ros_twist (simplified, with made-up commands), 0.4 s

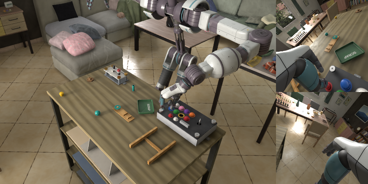R 418 -458 1314, 0 0 -100, 90 -44 -1, 119, tips 21 -14 152, 30 130 154, 6 130 155. L 613 514 1014, 0 -1 -100, -85 52 -1, 11, tips 21 -35 153, 23 -80 155, 9 -54 92. Base. Camera 1390 1165 1862, -52 -61 -60, -76 65 0

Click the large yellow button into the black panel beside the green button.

right_twist: {linear: {x: 0.000, y: 0.000, z: 0.000}, angular: {x: 0.00, y: 0.00, z: 0.00}}
right_gripper: {position: 0.119}
right_thumb: {thumb_x: 0.000, thumb_y: 0.000, thumb_z: 0.000}
right_index: {index_x: 0.000, index_y: 0.000, index_z: 0.000}
right_middle: {middle_x: 0.000, middle_y: 0.000, middle_z: 0.000}
left_twist: {linear: {x: 0.113, y: -0.197, z: 0.028}, angular: {x: 0.00, y: 0.00, z: 0.08}}
left_gripper: {position: 0.022}
left_thumb: {thumb_x: 0.000, thumb_y: 0.006, thumb_z: 0.000}
left_index: {index_x: -0.002, index_y: -0.008, index_z: 0.000}
left_middle: {middle_x: 0.000, middle_y: 0.000, middle_z: 0.000}
cmd_vel: {linear: {x: 0.000, y: 0.000}, angular: {z: 0.000}}
